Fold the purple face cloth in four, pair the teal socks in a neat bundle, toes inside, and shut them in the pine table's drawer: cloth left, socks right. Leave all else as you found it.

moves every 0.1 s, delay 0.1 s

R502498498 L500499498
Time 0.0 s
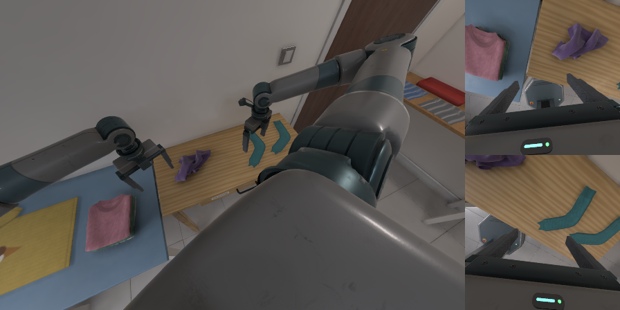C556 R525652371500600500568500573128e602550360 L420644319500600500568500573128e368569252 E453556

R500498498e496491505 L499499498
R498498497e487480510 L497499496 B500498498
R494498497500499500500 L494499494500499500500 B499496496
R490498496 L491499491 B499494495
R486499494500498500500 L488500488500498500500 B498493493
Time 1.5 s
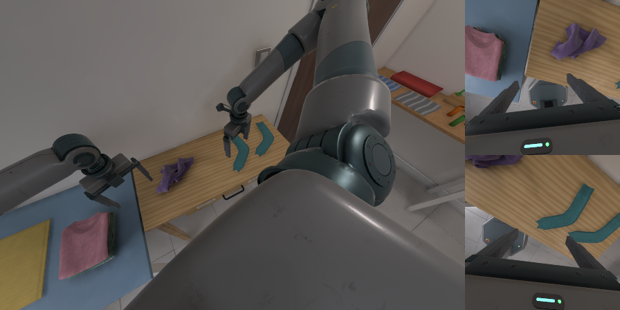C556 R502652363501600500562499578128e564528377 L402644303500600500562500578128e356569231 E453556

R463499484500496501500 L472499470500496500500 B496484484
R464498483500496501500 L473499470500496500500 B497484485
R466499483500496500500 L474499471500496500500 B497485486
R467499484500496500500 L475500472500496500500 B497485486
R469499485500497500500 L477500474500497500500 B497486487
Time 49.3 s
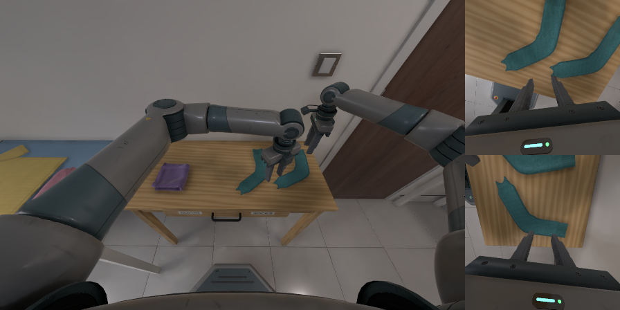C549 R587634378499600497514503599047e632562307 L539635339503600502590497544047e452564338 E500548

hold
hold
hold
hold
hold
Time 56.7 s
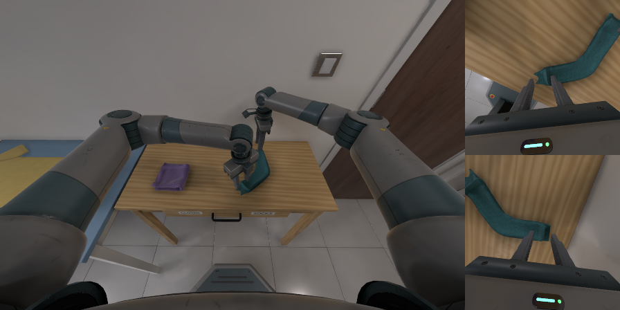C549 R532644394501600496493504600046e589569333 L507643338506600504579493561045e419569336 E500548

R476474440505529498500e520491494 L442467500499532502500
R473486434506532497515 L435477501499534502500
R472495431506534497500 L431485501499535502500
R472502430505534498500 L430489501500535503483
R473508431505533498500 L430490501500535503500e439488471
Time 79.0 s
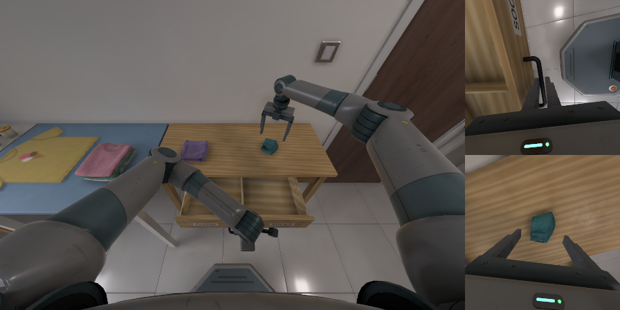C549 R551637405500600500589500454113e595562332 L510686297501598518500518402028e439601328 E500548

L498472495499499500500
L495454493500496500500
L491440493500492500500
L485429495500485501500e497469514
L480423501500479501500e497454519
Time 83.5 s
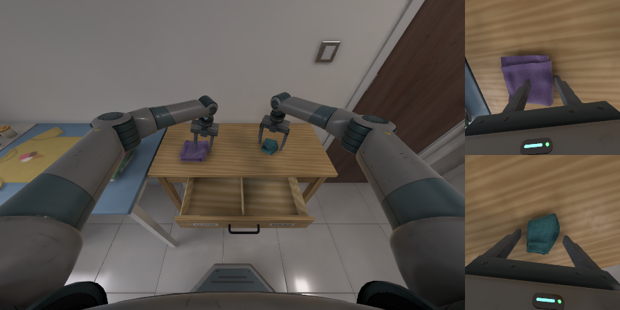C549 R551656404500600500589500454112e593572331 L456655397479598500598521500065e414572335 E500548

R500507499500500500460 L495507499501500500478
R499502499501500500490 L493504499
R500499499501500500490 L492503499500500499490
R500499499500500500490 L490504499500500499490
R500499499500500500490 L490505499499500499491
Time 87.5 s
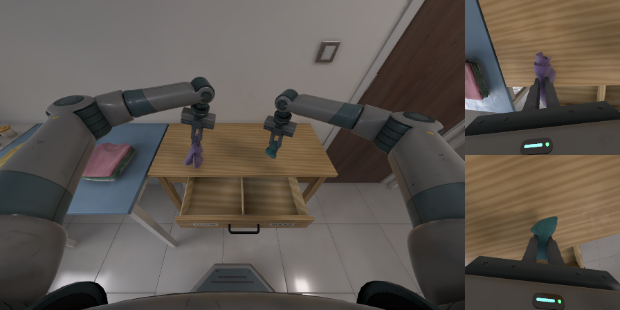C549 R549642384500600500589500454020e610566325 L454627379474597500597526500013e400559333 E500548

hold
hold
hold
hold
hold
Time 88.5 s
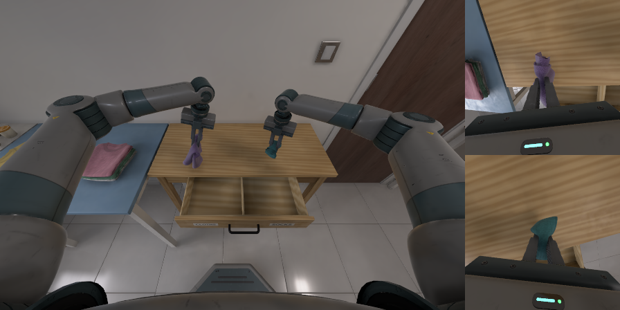C549 R549642384500600500589500454020e610566325 L454627379474597500597526500013e400559333 E500548

R500499488500497500500 L498500486500500501500e497499499
R499499476500493500500 L497501472500500502500e489491496
R499499462500489500500 L495502454500500503500e484488494
R498498452500486500500 L494502441500500503500e480490492
R498498447500485500500 L493503434500500503500e479494491
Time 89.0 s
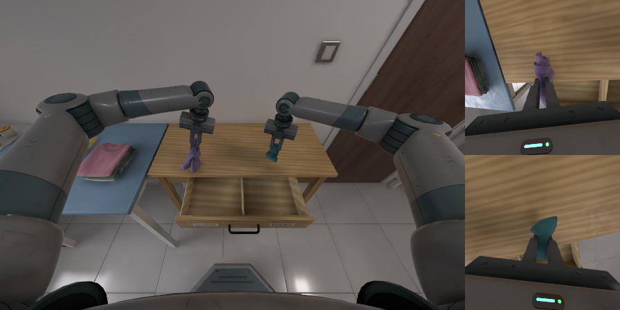C549 R549643377500600500592500461020e613566323 L453628370473596501596527500013e397557331 E500548

R498499445500484500500 L493504431499500503500e483487493
R498499445500483500500e520499486 L492506431499499504500e486489495
R498499444500483500500 L492510433499499504500e492496496
R498500444499483500500 L493524442499499504500e494513497
R498504444499484500500 L495540456499500504500e501524500
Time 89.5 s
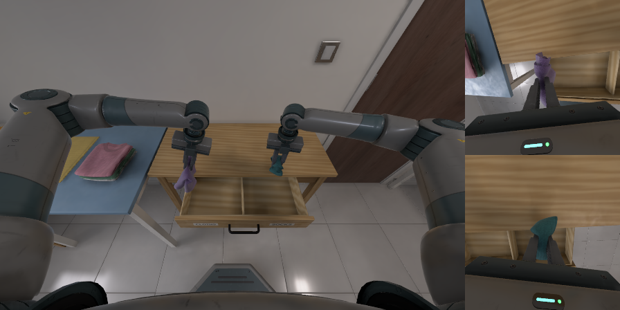C549 R548642356500600501598500482020e622565317 L451631345469595501595531500013e389553329 E500548

R499513448499486500500 L497555473499500504500
R498523454499488500500 L501563487
R499535465 L509564495
R499544475 L519562498500500501500
R499550485 L534554499
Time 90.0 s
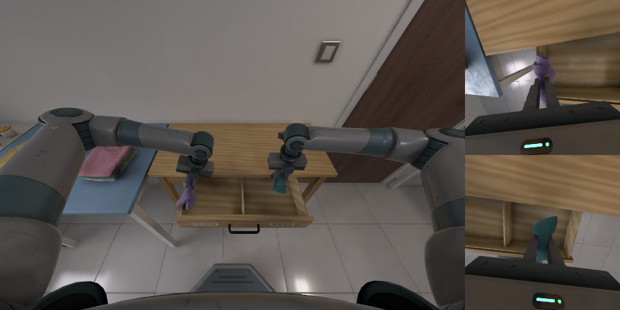C549 R547650339500600500600500499020e627569312 L451652336466594500594534500013e392565329 E500548

R499552492500499500500e494528497 L546545499
R500553496e492527498 L555539499
R500553498e491527498 L557537499
R500552499e491527497 L555539499
R500550499 L552541499
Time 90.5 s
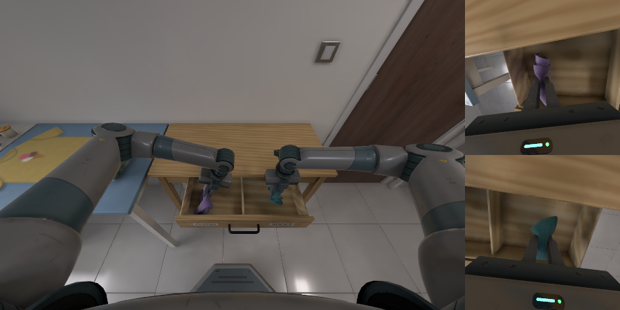C549 R547671336500600500600500500020e625580311 L469670336465594499594535500013e409579332 E500548

R499545499 L546540499
R499539499 L540537499e545525497
R500530499 L532530499
R500521500501500500540 L525523499501500500540
R499512499500500500540 L518514498501500500540
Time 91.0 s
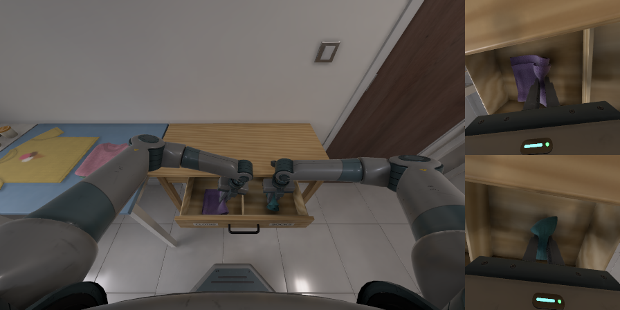C549 R547687336500600500600500500022e622589309 L486685336465594500594535500013e429591332 E500548

R499504500500500500540 L513507499501500500530
R499499499500500500535 L512502499
R499494499 L516499499500500498500
R500482500 L517487499500500496500
R500466500 L514472499500500495500
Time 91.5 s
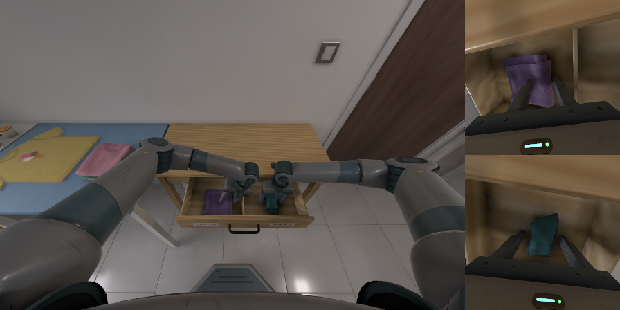C548 R547689336500600500600500500095e622591309 L492687336465594500594535500056e436593332 E500548

R500447500e509471505 L507450499500500494500e486472511
R499433498e511464506 L505435498500500493500
R502426499e513459505 L506424497500500492500
R505424499e514459502 L507421492500500492500
R512426499e518459497 L510428476500500491500
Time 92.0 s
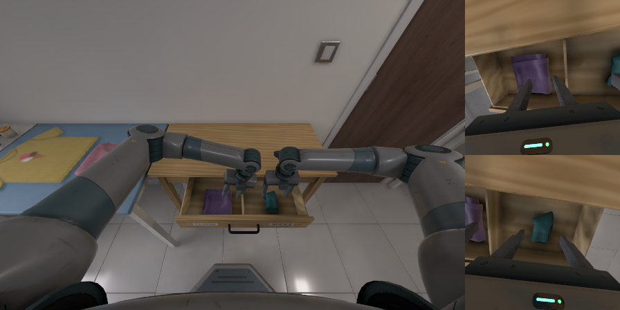C549 R547667336500600500600500500095e625581310 L495666336473596500596527500056e431583335 E500548

R519429499e521458492 L512440457500500491500
R523436498e522462488 L513461438499500491500
R525444498 L513479426499500492485
R523456498 L513493420499500492500
R520466499 L514502419499500492500
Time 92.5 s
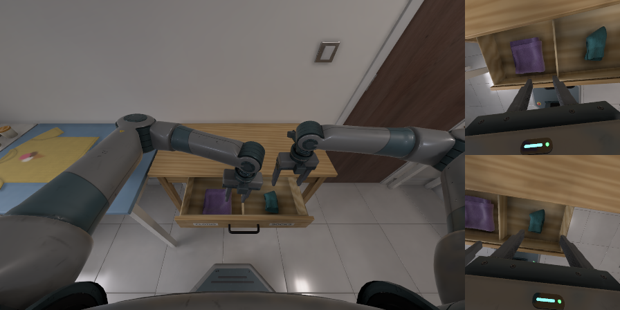C548 R555642336500600500600500500095e633565307 L500648317485599501599515500041e428575337 E500548

R513478499 L515513426499500492500
L516524436499500492500
L516534453499500493500
L514538468499500494500
L512536481500500495500
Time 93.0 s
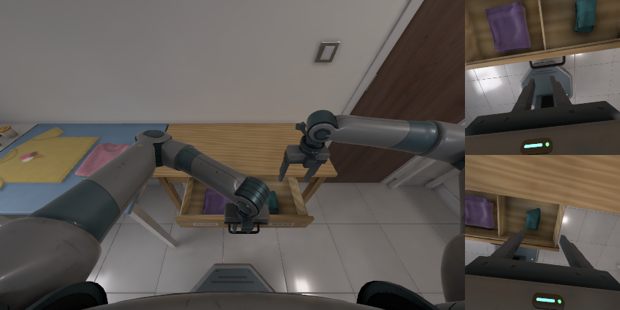C548 R559635336500600500600500500095e637560303 L506655292495600500600505500041e435587334 E500548

L509531490500500496500
L506520495500500497500
L503511497
hold
hold
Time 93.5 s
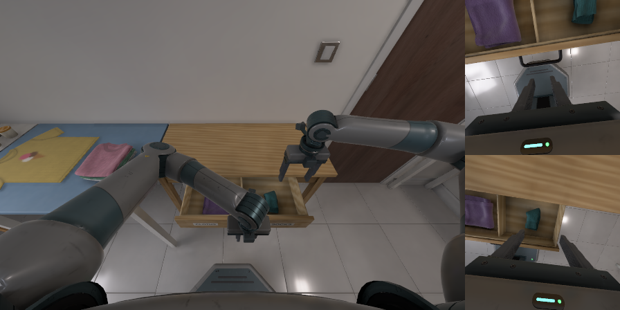C548 R559635336500600500600500500095e637560303 L509665288499600500600501500041e436597330 E500548

hold
hold
hold
hold
L498499500
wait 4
L499512499
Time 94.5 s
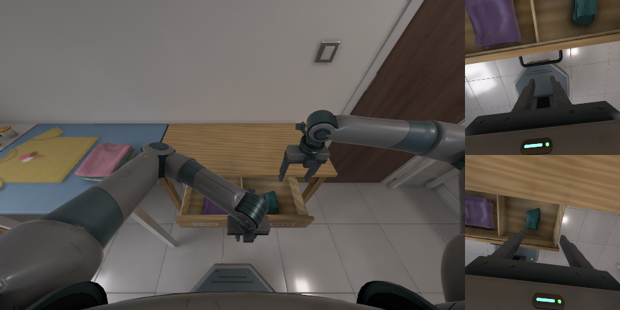C548 R559635336500600500600500500095e637560303 L509665289500600500600500500041e436597330 E500548

L499526499e496512494
L499544500e494520490
L500553505e492523488
L500549520e488516491
L500538537e486505497
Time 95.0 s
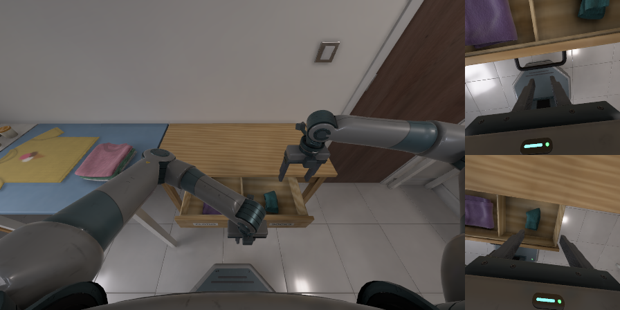C548 R559635336500600500600500500095e637560303 L509678290499600500600501500041e435602328 E500548

L500522553e484492504
L499510562e485484508
L499505573e486479510
L499502575e489479509
L499501576e492480509
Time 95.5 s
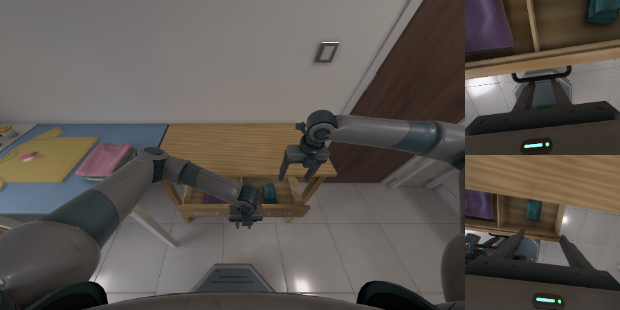C548 R559635337500600500600500500095e637560304 L510686309499600498600501500041e430600329 E500548

L499500575e495482508
L498499571e498484507
L498499565e501487506
L498499556e503491504
L498498548e504492504
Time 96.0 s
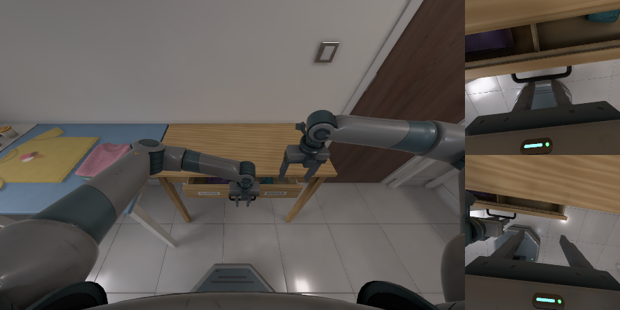C548 R559635336500600500600500500095e637560304 L510686334499600498600501500040e429594331 E500548

L499498542e505493503
L498498538e505493503
L498498533
L498498527
L498498519
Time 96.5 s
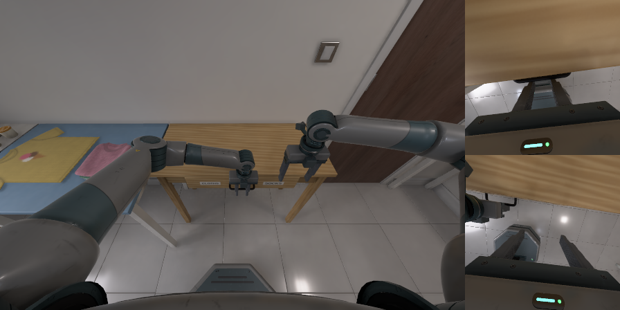C548 R559635336500600500600500500095e637560304 L510686348500600499600500500040e431592333 E500548

L498498510
L498495496
L496491482
L491481468
L485470456
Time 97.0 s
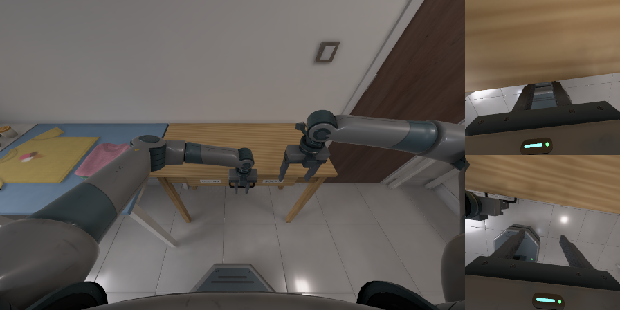C549 R559635336500600500600500500095e637560303 L509685348500600500600500500041e430591332 E500548

L475459457e466480503
L468450461500500500540e460474503
L461445467500500500540e458467503
L459443471499500500532
L457442473
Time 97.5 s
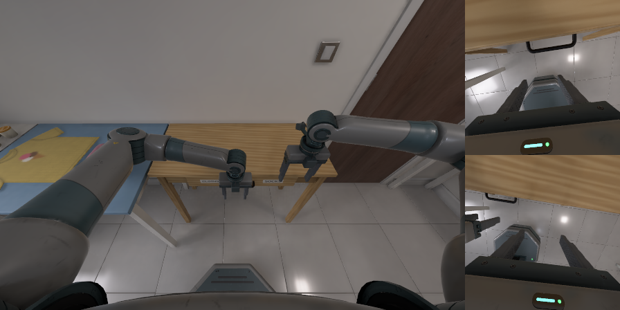C548 R559635336500600500600500500095e637560303 L499668333500600501600500500090e418584333 E500548

L457442474
L459443475
L461447477
L465452479
L469458482e471469493
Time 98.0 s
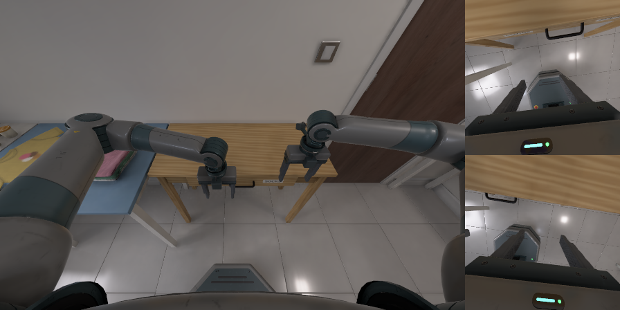C548 R560635336500600500600500500095e638560303 L483647324500600501600500500090e401571332 E500548

L475466485e477473494
L480473488e481481494
L487483491e490488496
L493490495e495493498
Le498499499
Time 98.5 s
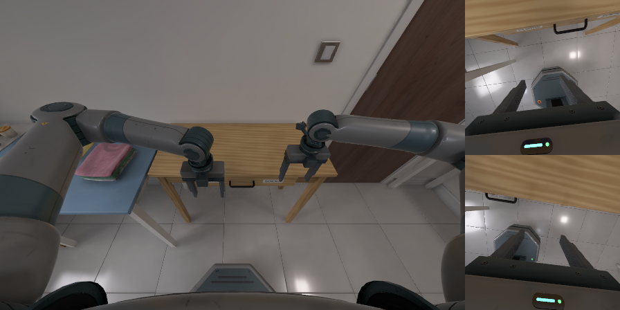C548 R560635336500600500600500500095e638560303 L475635319500600500600500500090e391561329 E500548

hold
hold
hold
hold
hold
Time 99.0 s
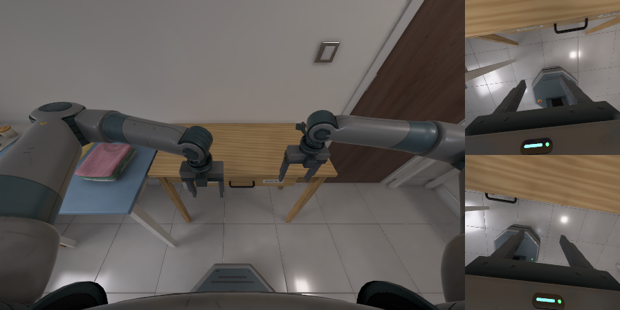C548 R560635336500600500600500500095e638560303 L475635319500600500600500500090e391561329 E500548

hold
hold
hold
hold
hold
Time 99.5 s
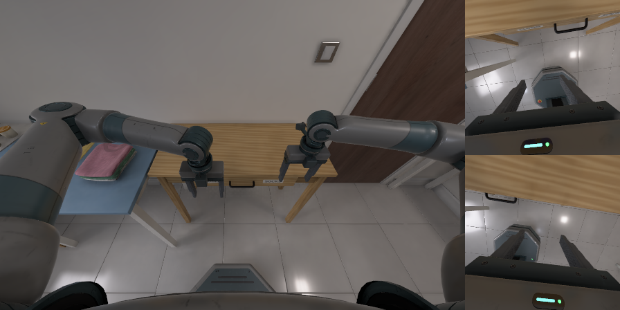C548 R560635336500600500600500500095e638560303 L475635319500600500600500500090e391561329 E500548

done
